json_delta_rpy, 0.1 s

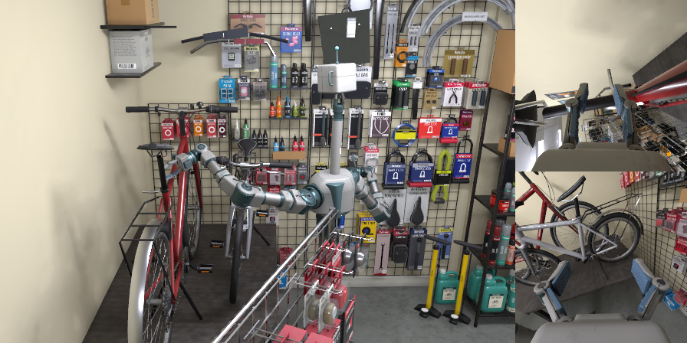R 266 -514 1280, 87 49 -7, 45 -85 -27, 96. L 470 713 1560, 16 95 -28, -5 -28 -96, 43. Base. Camera -1154 2067 2274, 59 -74 -32, -78 -62 0

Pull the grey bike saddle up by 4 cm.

{"right": {"position": {"x": -0.1, "y": -0.4, "z": -0.1}}, "left": {"position": {"x": -7.4, "y": -17.3, "z": 11.7}, "rotation": {"roll": 2.1, "pitch": -0.3, "yaw": -2.5}, "grip": 0.68}}
